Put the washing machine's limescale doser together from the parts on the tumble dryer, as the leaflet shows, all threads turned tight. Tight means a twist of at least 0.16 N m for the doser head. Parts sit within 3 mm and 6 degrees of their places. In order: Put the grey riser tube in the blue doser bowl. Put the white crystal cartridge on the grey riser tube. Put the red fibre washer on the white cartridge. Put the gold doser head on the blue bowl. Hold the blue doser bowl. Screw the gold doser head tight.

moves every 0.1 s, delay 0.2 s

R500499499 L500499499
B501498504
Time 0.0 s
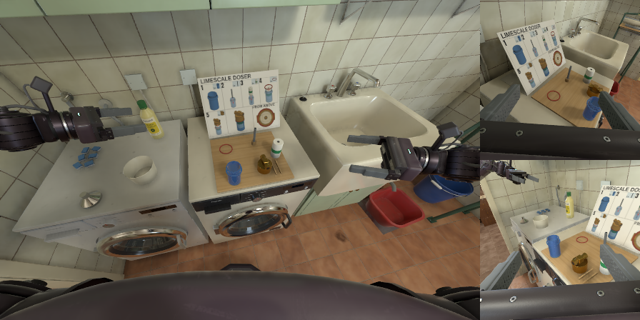C551 R573586326409519536537502593110e620585227 L424573348572533561567492426110e370580235

B505491515
B511483530
B517475544
R504502501 L504500501 B521469555
B524464564
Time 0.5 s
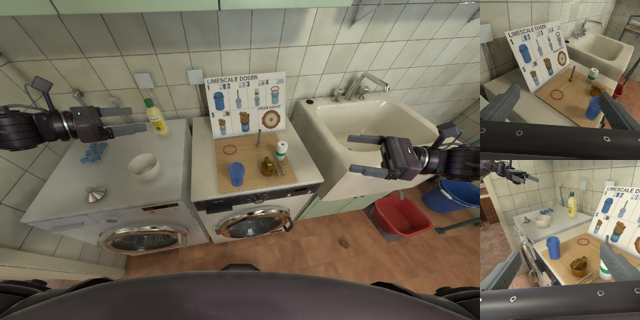C551 R573585327409520536537502593110e622584228 L425573348572533561567492426110e371579237

B527461569
B528461571
B527462570
B524465565
B521469557
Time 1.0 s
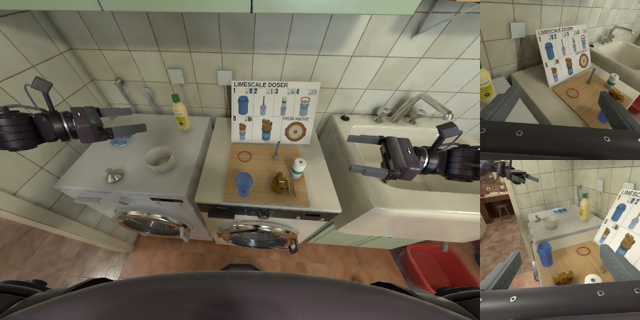C551 R573586327409519536537502593110e618584223 L424573348572533561567492426110e367579237

B517474546
B512481533
B507490519
hold
hold
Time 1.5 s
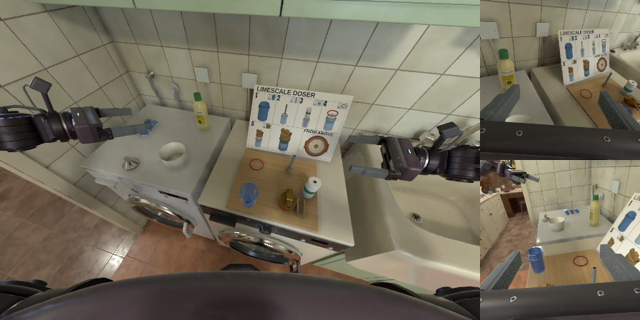C551 R573586326409519536537502593110e619585226 L424573347572533561567492426110e369580234

hold
hold
hold
hold
hold
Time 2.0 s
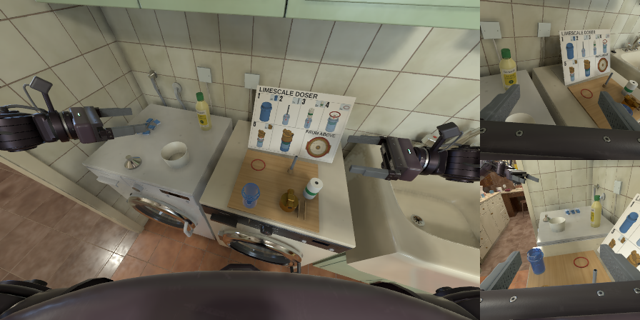C551 R573586326409519536537502593110e621585227 L424573348572533561567492426110e370580235

hold
hold
hold
R496507506496504496460 L508507494501502499475
R492514513491509492460 L518516489502505499500
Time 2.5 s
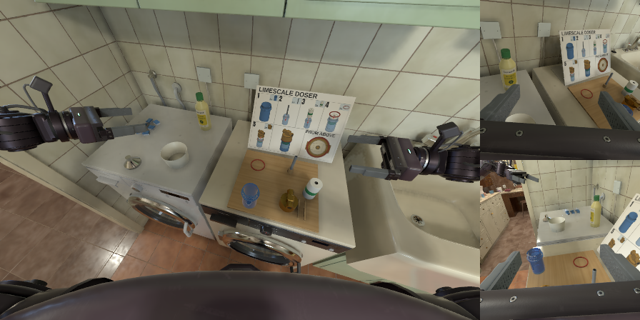C551 R573586326409519536537502593110e620585227 L424573348572533561567492426110e370580235

R488520519487514488460 L526524484502507498500
R485525523485517485500 L531530480503509497500
R484527524484519484460 L534533478503510497500
R486526523484518485460 L532531479503510498500
R491519516488513489460 L523522484502507498500
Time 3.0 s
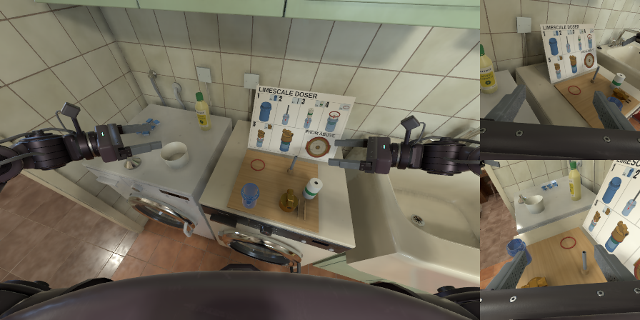C551 R565599339430552549564513576073e622582231 L440588338582527551554493416085e374588230

R495511509493509493467 L514513489501504499500
R496507505496506495500 L510508492501503499500
R496506504496505496500 L509508493501503499500
R496506504496505496500e504477512 L509509493501503499500
R498507505496505496500e502485513 L508509493
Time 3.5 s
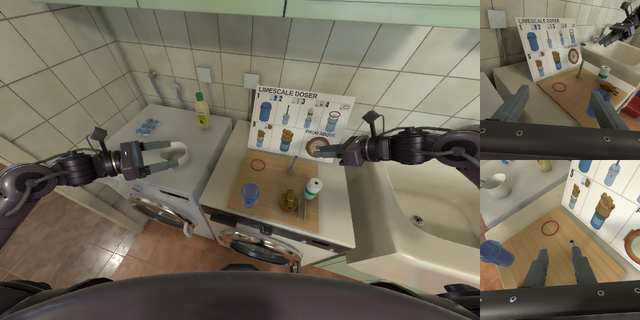C551 R562605344445566551575514564033e626568239 L448596333586524545547494412085e375590227

R498507505496505496500e500495514 L509509493501502500500
R497510507494508494500e493519527 L513512491501504499500
R493515511490511491500e484541544 L519518487502506498500
R489518514488512489500 L523523485502507498500
R488517514488512489500 L523522485502507498500
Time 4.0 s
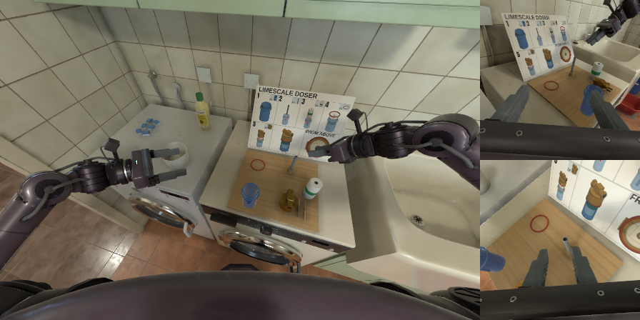C551 R561611349459577549585513552033e624572252 L454602329589521540541495409085e376592227

R489515512489511489500e476508550 L521520485502506499500
R490514510490510490500e482486544 L520519485502506499500
R492513510491510491500e486472539 L522521483502507498500
R493512509491510491500e486467536 L527527481503508498500
R496509507493508493500e487472528 L529528481503508498500
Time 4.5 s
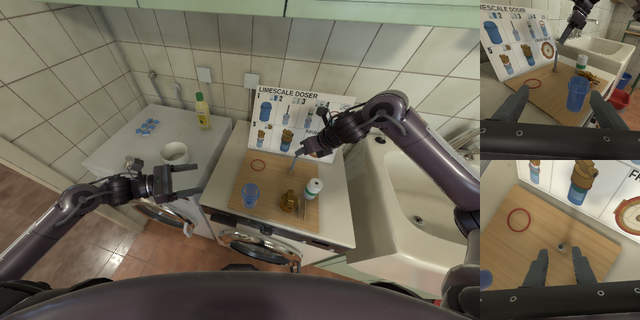C551 R555621356486592536596503529033e613573276 L468616320595517527528498404085e378594228

R499504503 L523522485502506498500
R501501499499501499500 L514513489501504499500
L507505493
R500499498
hold
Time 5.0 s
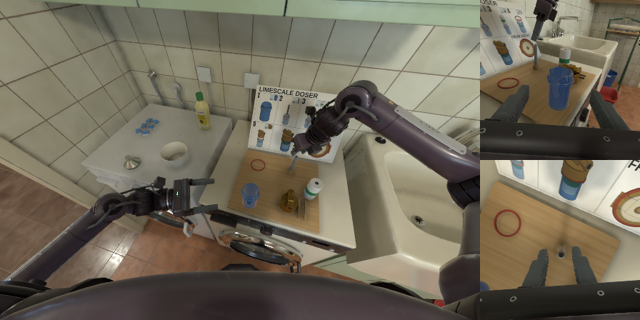C551 R554622358492594532597500524033e610565283 L477624314597514520520500402085e380598231

hold
hold
hold
R500499498 L500498498
hold
R500499498
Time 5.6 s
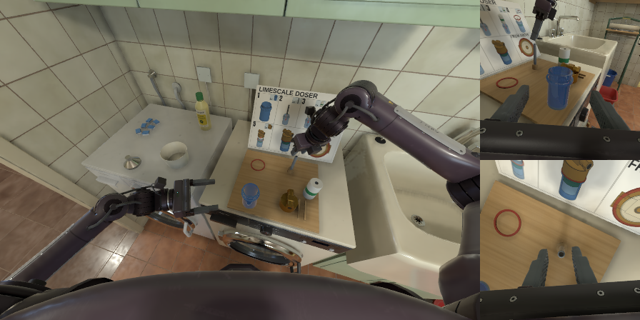C551 R554622358492594532597500524033e610565284 L477624314597514520520500402085e380598231

hold
hold
R501507499e501499499
R502515498e503497497
R502517498e503494498
